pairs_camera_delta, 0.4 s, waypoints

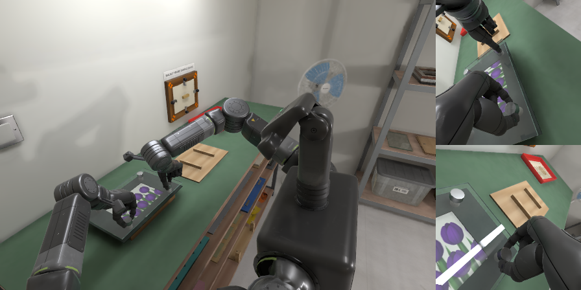R -187 146 892, -1 87 50, 14 -50 86, 9, tips 14 29 124, 16 62 125, 7 45 62, -10 43 56, -22 42 50. L -282 234 738, -1 86 50, -39 46 -80, 9, tips 16 -30 124, 16 -63 125, 7 -45 62, -10 -43 56, -22 -42 51. Base. Camera 652, 1 -87 -50

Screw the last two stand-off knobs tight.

R: position x=-2 y=-1 z=-1 rotation rx=-0.2 ry=+9.0 rz=+5.2 grip=+3 thumb thumb_x=+0 thumb_y=-2 thumb_z=+0 index index_x=+0 index_y=+1 index_z=+0 middle middle_x=+0 middle_y=+0 middle_z=+0 ring ring_x=+0 ring_y=+0 ring_z=+0 little little_x=+1 little_y=-1 little_z=+1 | L: position x=+1 y=-1 z=-1 rotation rx=-0.2 ry=+8.8 rz=+5.1 grip=+3 thumb thumb_x=+0 thumb_y=+2 thumb_z=+0 index index_x=+0 index_y=-1 index_z=+0 ring ring_x=+0 ring_y=+0 ring_z=+0 little little_x=+1 little_y=+0 little_z=+0 | base forward=+0 left=+0 turn_left=+0.0
